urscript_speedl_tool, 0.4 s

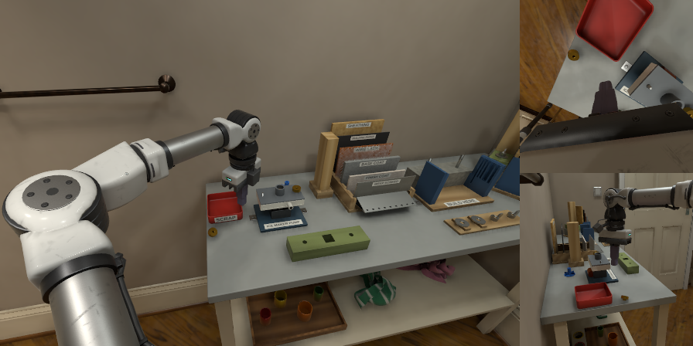R -51 429 531, -5 100 3, 53 0 85, 0. Camera 1341, 0 54 84, 100 0 0

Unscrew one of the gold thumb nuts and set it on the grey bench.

speedl(in_tool([0.043, -0.097, 0.100, 0.06, 0.91, -0.24]), a=5)
rq_move(148)
